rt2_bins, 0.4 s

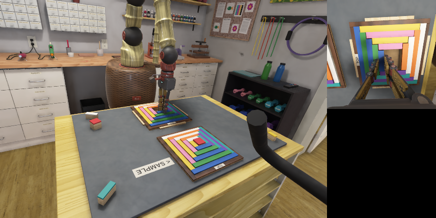R 488 85 921, 0 0 -100, -99 -17 0, 18. Base. Camera 1253 -233 1322, -83 34 -44, 34 94 9

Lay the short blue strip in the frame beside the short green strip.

0 128 128 129 128 128 128 188 128 128 128
